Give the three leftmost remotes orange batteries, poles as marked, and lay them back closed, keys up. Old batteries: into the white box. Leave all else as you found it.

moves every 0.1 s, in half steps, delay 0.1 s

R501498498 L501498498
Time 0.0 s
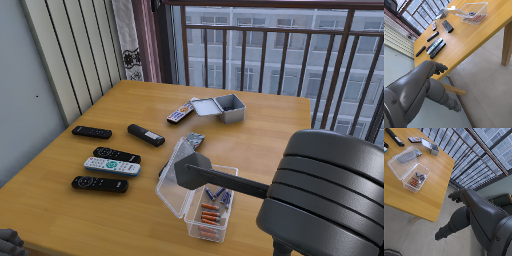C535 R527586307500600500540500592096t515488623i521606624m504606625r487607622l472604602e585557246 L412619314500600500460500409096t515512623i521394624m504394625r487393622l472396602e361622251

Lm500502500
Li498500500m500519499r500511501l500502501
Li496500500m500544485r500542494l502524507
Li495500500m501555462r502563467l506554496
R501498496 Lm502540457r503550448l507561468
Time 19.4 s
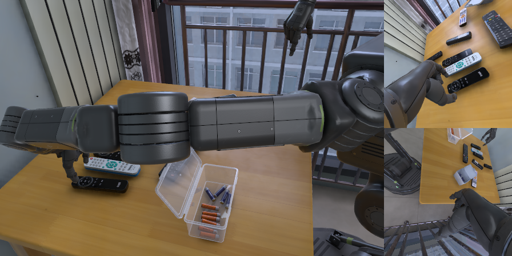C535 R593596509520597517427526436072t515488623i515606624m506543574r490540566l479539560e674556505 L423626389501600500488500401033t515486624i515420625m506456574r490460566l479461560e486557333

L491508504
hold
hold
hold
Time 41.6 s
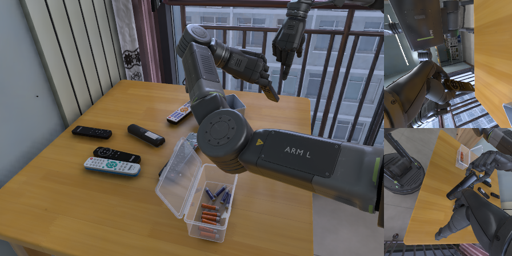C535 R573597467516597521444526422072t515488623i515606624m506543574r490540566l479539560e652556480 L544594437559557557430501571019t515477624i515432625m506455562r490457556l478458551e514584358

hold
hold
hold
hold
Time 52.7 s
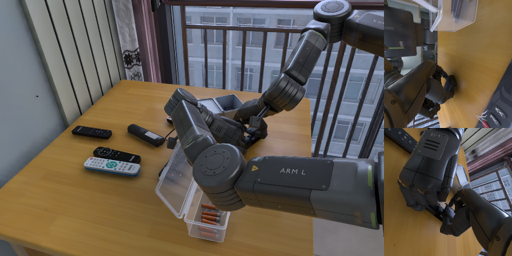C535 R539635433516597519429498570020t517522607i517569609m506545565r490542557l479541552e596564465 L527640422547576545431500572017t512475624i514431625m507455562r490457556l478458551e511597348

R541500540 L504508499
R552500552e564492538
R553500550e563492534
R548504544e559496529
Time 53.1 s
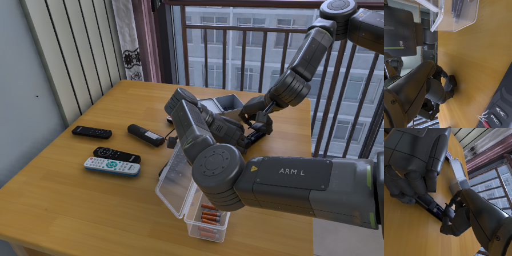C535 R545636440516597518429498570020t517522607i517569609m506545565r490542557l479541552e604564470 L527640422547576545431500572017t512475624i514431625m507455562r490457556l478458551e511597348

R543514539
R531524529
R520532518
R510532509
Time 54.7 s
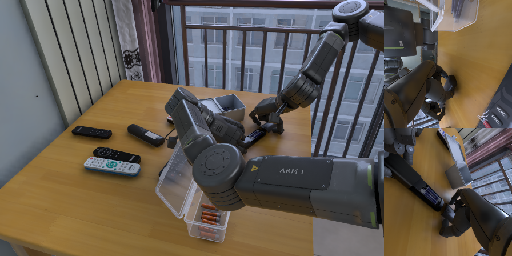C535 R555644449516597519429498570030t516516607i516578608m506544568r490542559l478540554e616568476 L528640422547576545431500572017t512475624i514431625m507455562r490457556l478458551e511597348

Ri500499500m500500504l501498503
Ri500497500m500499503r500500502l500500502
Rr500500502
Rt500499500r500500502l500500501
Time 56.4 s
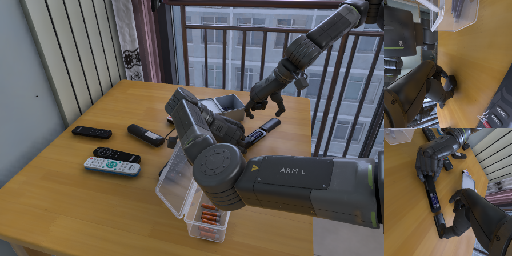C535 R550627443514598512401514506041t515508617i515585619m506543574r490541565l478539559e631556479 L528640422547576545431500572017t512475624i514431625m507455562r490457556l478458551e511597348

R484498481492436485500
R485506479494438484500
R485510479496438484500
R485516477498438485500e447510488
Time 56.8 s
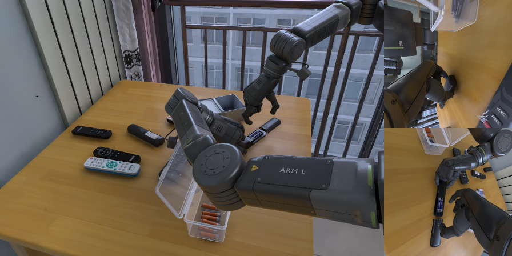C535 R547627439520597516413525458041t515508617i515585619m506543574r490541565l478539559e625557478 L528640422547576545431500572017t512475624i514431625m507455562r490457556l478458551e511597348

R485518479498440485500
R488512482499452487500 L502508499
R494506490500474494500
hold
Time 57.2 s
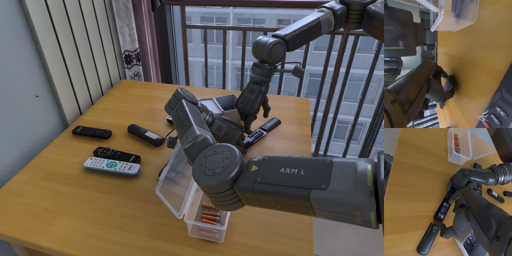C535 R544630436522595521432530433041t515508617i515585619m506543574r490541565l478539559e617559476 L527640422547576545431500572017t512475624i514431625m507455562r490457556l478458551e511597348

hold
hold
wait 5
R501508496502504501500
R502518494502508501500
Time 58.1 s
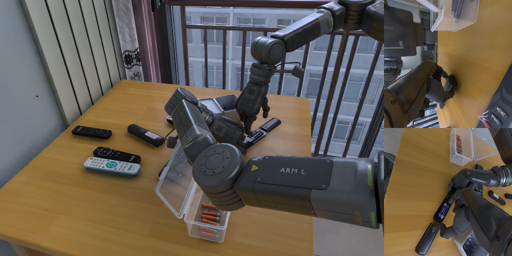C535 R544630436522595522433531432041t515508617i515585619m506543574r490541565l478539559e617559476 L527640422547576545431500572017t512475624i514431625m507455562r490457556l478458551e511597348

R502520494
R501516498
R500512500
R502510501
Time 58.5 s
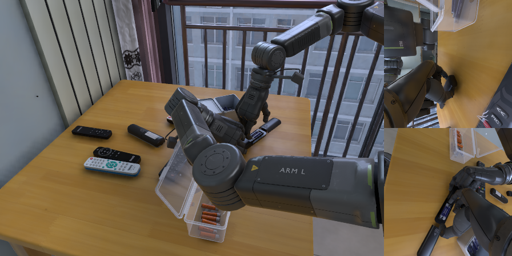C535 R544634435522595521431531435041t515508617i515585619m506543574r490541565l478539559e616561476 L527640422547576545431500572017t512475624i514431625m507455562r490457556l478458551e511597348

R506506502
R509504507i499501500
R512504509
R514502510
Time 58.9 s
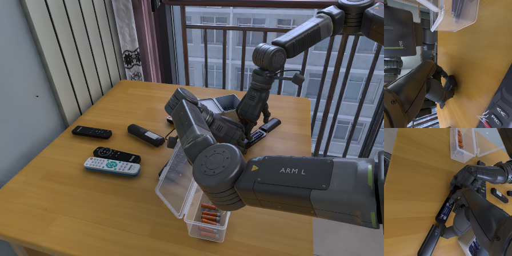C535 R545635436522595521431530435041t515508617i515585618m506543574r490541565l478539559e617561476 L528640422547576545431500572017t512475624i514431625m507455562r490457556l478458551e511597348

R514502510
R514502510
R513504512
R513504512i501495500
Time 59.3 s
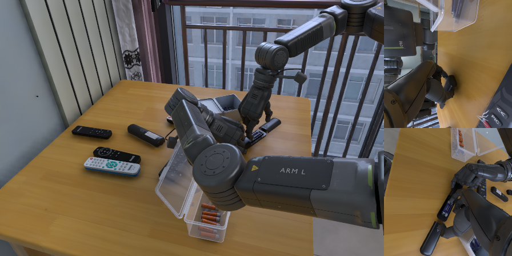C535 R547635438521595521430530435044t515508617i514591618m506543574r490541565l478539559e619562477 L528640422547576545431500572017t512475624i514431625m507455562r490457556l478458551e511597348

R512502509i501492500
R511500507501502496500i501489501
R509498507i501487501
R507496506i502485500
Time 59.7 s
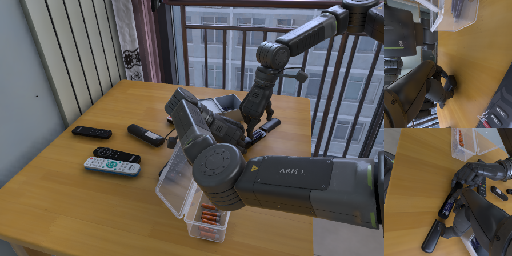C535 R548634438522596520430530435045t515508617i514593618m506543574r490541565l478539559e621562477 L527640422547576545431500572017t512475624i514431625m507455562r490457556l478458551e511597348

R507494504i502484500
R507494504i502482499
R505492504i501481499
R505492505i501480499
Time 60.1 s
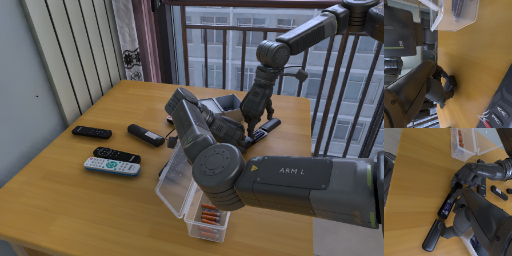C535 R548634439522595520430530435045t515508617i515592618m506543574r490541565l478539559e621561477 L528640422547576545431500572017t511475624i514431625m507455562r490457556l478458551e511597348

R503492503i501480498
R499494498i499500500
R494494492i499510501
R492494492i499511501
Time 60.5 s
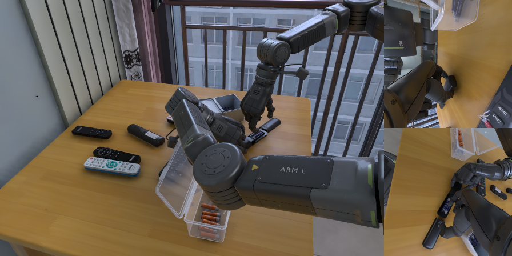C535 R548632439523595521430531435037t515508617i515576618m506543574r490541565l478539559e621561477 L528640422547576545431500572017t511475624i514431625m507455562r490457556l478458551e511597348

R489494487e483492493
R482496481e475492491
R479498478e474496491
R479496478e474500491
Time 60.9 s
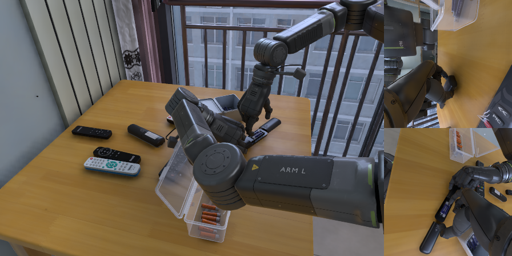C535 R546632436523595521430531435041t515508617i515585618m506543574r490541565l478539559e618560476 L528640422547576545431500572017t511475624i514431625m507455562r490457556l478458551e511597348

R485488486e485496494
R494482492e493492496
Ri500502500
R499490496i500503500
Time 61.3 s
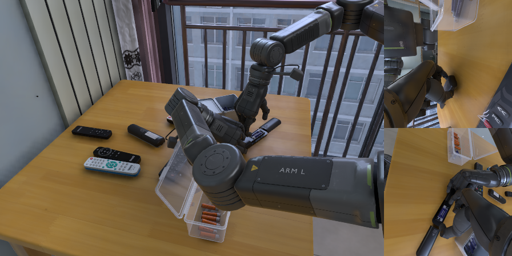C535 R543630434523595521430531435040t515508617i515583618m506543574r490541565l478539559e615558475 L528640422547576545431500572017t511475624i514431625m507455562r490457556l478458551e511597348

R499494496i500504500
Ri500505500
hold
Ri500505499
hold
hold
Ri500505499
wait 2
R497496495498518506500t500505492i500496491
R495498495497536510500t501511489i501490489
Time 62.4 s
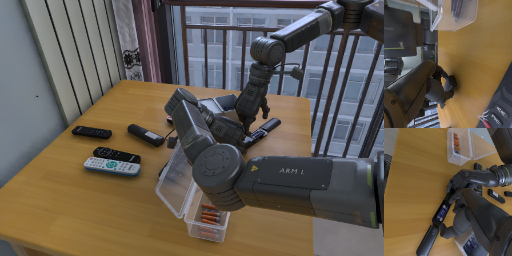C535 R544630434523595521430531435041t515508617i515585618m506543574r490541565l478539559e615558475 L528640422547575545431500572017t511475624i514431625m507455562r490457556l478458551e511597348

R495500496498546514500t501511491i501490492
R497502495499546512500t501510496i501491497
R501502498501546513500t501510499i501490500
R501504498501548513500t501509500i501489500e508490500
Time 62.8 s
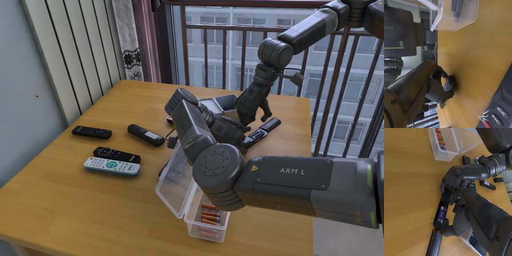C535 R543630434520597514413524457023t516520607i517572608m506543574r490541565l478539559e619557476 L528640422547576545431500572017t511475624i514431625m507455562r490457555l478458551e511597348

R501504498501548513500i501495500 Lt510460483
R499504496503548513500t501504499i501496499
R499502496505548512500t500501499i500497498
R499504496505548512500t500506496i502487494m500500498r500500499l501500499
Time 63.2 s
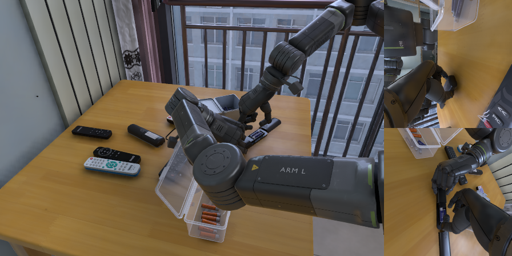C535 R542631433515598508402516489009t517529607i518563608m506543574r490541565l478539559e620556476 L528640422547576545431500572017t511475624i514431625m507455562r490457555l478458551e511597348

R499502496505548512500t501500500i500499500m500500501r500499501l501500500
R499504496508548510500t501504499i501497500m500500501r500499500e471508492
R499502496508548508500t500500502i499506503r500500501l500500501
R499504496508548508500
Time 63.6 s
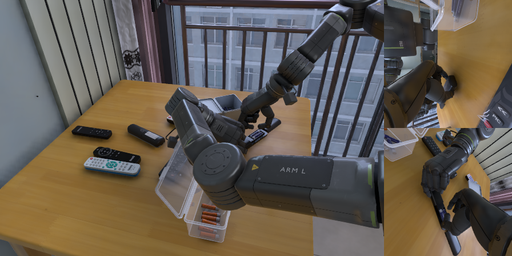C535 R542632433510599508403508523003t518532605i519558606m506543574r490540566l479539559e616558475 L528640422547576545431500572017t511475624i514431625m507455562r490457555l478458551e511597348

R497502495510548509500e450506478
R500504494511548507500
R498504493512548508500
R497504495511544505500
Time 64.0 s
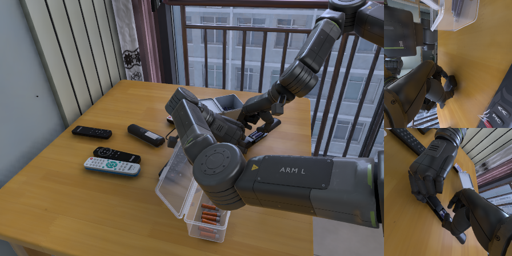C535 R542633432507599511416500554004t518533607i518561608m506543574r490540566l479539560e607560471 L528640422547576545431500572017t511475624i514431625m507455562r490457555l478458551e511597348

R499502496508528502500
R501500498502512501500
hold
R500498500500500500500
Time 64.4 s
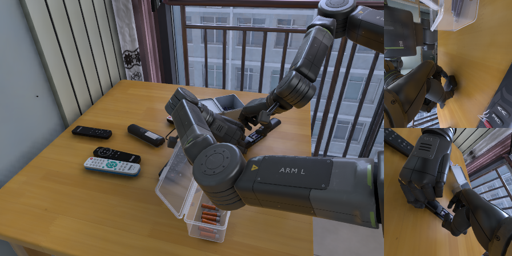C535 R541634432507599514429495571004t518533607i518562608m506543574r490540566l479539560e600562468 L528640422547576545431500572017t511475624i514431625m507455562r490457555l478458551e511597348

hold
hold
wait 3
R504496501496482499500t500494501i499505500e522488512
R506494502491462495500t499489500i498511500
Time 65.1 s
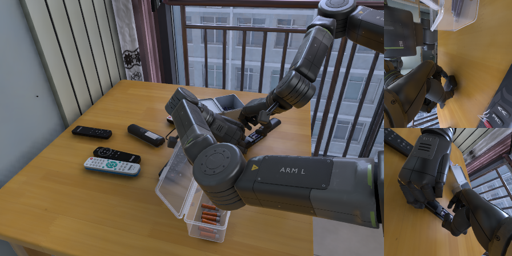C535 R541634432507599514429495570005t518533607i518562608m506543574r490540566l479539560e600562468 L528640422547576545431500572017t511475624i514431625m507455562r490457555l478458551e511597348

R507492504489452493500t497484500i498515500
R505494504489452493500t498484506i498517507
R503494503489454493500t498487509i498514510
R503494503490454491500e545488517
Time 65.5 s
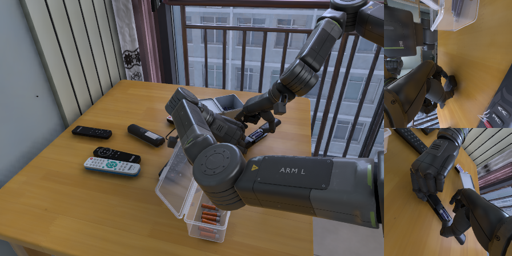C535 R542633433508599510410503543032t515515611i515581612m506543574r490540566l479539560e610559473 L528640422547576545431500572017t511475624i514431625m507455562r490457555l478458551e511597348

R503494503492454492500
R503494503492454492500t499498502
R503494503492452490500t501499502
R503492503495452488500t501499501
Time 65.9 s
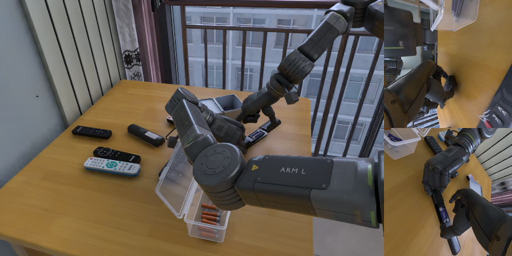C535 R543632434513599507401512507041t514508617i515586618m506543574r490540566l479539560e620557476 L528640422547576545431500572017t511475624i514431625m507455562r490457555l478458551e511597348

R503494503497454489500
R503494503497454489500e504490499
R504494501497452487500
R504492501499452487500
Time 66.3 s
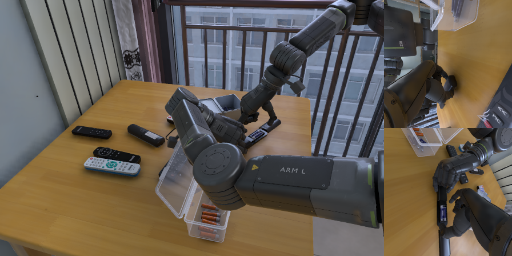C535 R544631435518598510406520474041t515508617i515586618m506543574r490540566l479539560e621555476 L528640422547576545431500572017t511475624i514431625m507455562r490457555l478458551e511597348

R504494499499454487500
R504496499501454488500
R504496499501454488500
R504494501503456488500
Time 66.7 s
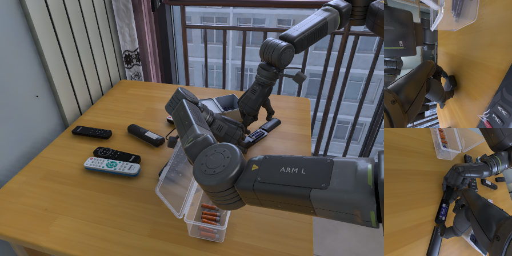C535 R545631435522596516418527449042t515508617i515586618m506543574r490540566l479539560e620556476 L528640422547576545431500572017t511475624i514431625m507455562r490457555l478458551e511597348

R502494499502472492500
R501496498501488498500
hold
R500498500500500500500
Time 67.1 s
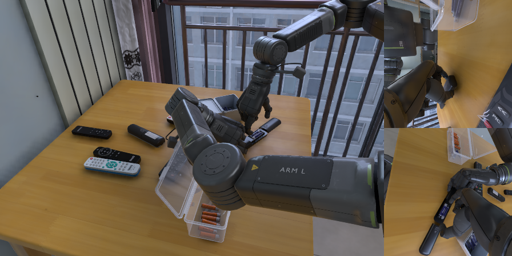C535 R545630435523595520429531436042t515508617i515586618m506543574r490540566l479539560e617558476 L528640422547576545431500572017t511475624i514431625m507455562r490457555l478458551e511597348

hold
hold
R501510498e498498499
R501520498
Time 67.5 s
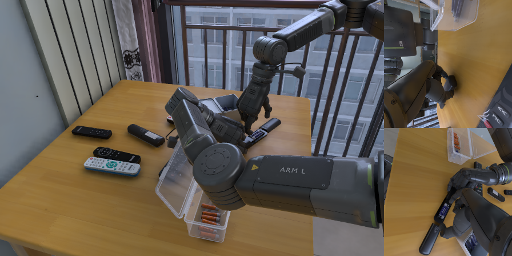C535 R545631436523595520429531436042t515508617i515586618m506543574r490540566l479539560e617557475 L528640422547576545431500572017t511475624i514431625m507455562r490457555l478458551e511597348

R501520498
R501514498
R501512498
R502510499
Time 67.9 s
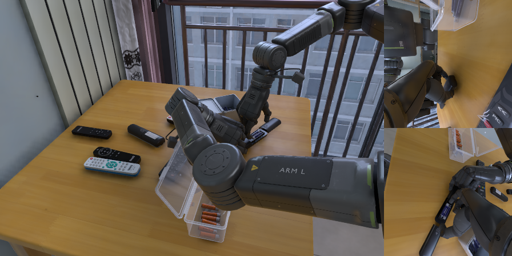C535 R545634436523595521429531436042t515508617i515586618m506543574r490540566l479539560e616559475 L528640422547576545431500572017t511475624i514431625m507455562r490457555l478458551e511597348

R504506501 Lt511460483i508539482
R509504507
R512502509i501500501
R514502510i501499501
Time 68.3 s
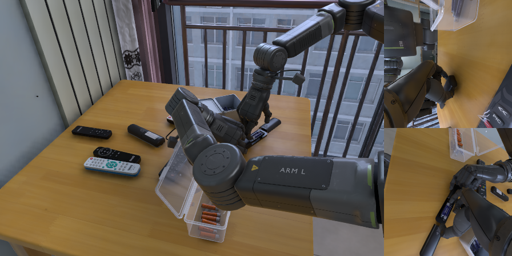C535 R546635436522595520429530436041t515508617i515586617m506543574r490540566l479539560e617559476 L528640422547576545431500572017t512475624i514431625m507455562r490457555l478458551e511597348

R514502508
R514504510
R514504510
R514502510i500494501
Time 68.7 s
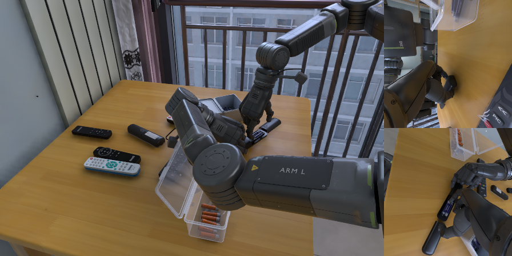C535 R548635438522596520429530436044t515508617i515591618m506543574r490540566l479539560e620560477 L528640422547576545431500573017t512475624i514431625m507455562r490457555l478458551e511597348

R512500508i500492501
R511498507i501489501
R509498507i501487500
R507496504i501485500
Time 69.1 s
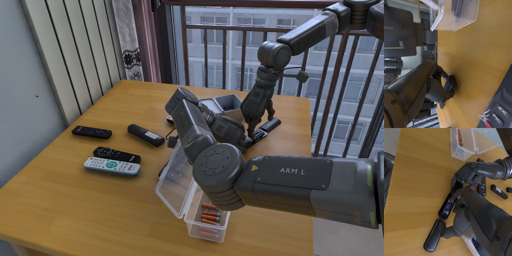C535 R549634439522596520429529436046t515508617i515594619m506543574r490540566l479539560e621560477 L528640422547576545431500573017t512475624i514431625m507455562r490457555l478458551e511597348

R507496504i501483499
R507494504i502481499
R507492504i502479498
R507492504i502478498
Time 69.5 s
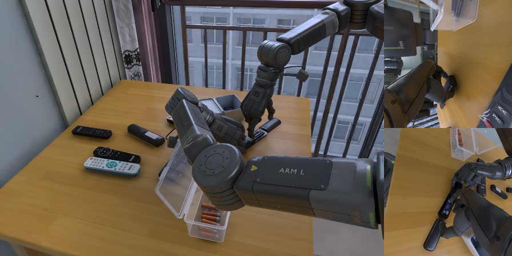C535 R549633439523595520429530436041t515508617i516585618m506543574r490540566l479539560e622559477 L528640422547576545431500573017t512475624i514431625m507455562r490457555l478458551e511597348

R502492501i500492499
R495492495i499508501
R492494492i499511501
R492494492 Lt509460482
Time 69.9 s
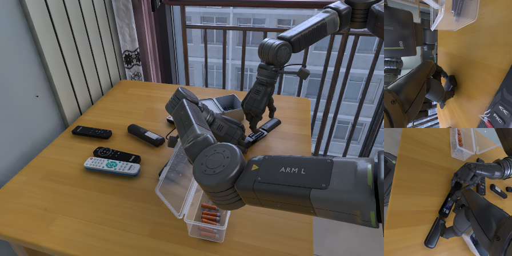C535 R549632439523595520429531436040t515508617i515582618m506543574r490540566l479539560e621559477 L528640422547576545431500573017t513475624i514431625m507455562r490457555l478458551e511597348

R489496489i500504500
R482496483e477494492
R477498477e468490487
R477496477e470494488
